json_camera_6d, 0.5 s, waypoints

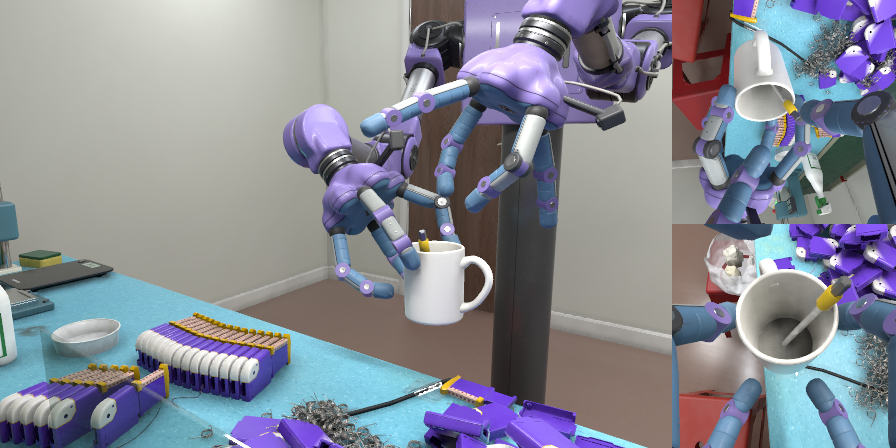R 106 63 681, 52 75 -41, -84 54 -6, 87, tips 0 -62 178, 64 4 179, 0 45 175, -45 0 175. L 155 -42 614, -44 88 16, 29 31 -90, 46, tips 0 34 180, 146 0 158, 0 -32 179, -145 0 158. Camera 1100, -1 -98 -18
{"right": {"position": [0.106, 0.063, 0.681], "rotation": [-0.176, -0.372, -0.911, -0.839, 0.541, -0.060], "gripper": 0.087, "thumb": [0.000, -0.062, 0.178], "index": [0.064, 0.004, 0.179], "middle": [0.000, 0.045, 0.175], "ring": [-0.045, 0.000, 0.175]}, "left": {"position": [0.155, -0.042, 0.614], "rotation": [0.848, 0.353, 0.396, 0.295, 0.308, -0.905], "gripper": 0.046, "thumb": [0.000, 0.034, 0.180], "index": [0.146, 0.000, 0.158], "middle": [0.000, -0.032, 0.179], "ring": [-0.145, 0.000, 0.158]}}

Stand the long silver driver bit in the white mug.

{"right": {"position": [0.106, 0.062, 0.681], "rotation": [-0.177, -0.375, -0.910, -0.838, 0.543, -0.061], "gripper": 0.072, "thumb": [0.000, -0.051, 0.176], "index": [0.048, -0.008, 0.176], "middle": [0.000, 0.045, 0.175], "ring": [-0.045, 0.000, 0.175]}, "left": {"position": [0.184, -0.063, 0.602], "rotation": [0.848, 0.352, 0.396, 0.294, 0.308, -0.905], "gripper": 0.046, "thumb": [0.000, 0.033, 0.179], "index": [0.146, 0.000, 0.158], "middle": [0.000, -0.033, 0.179], "ring": [-0.145, 0.000, 0.158]}}
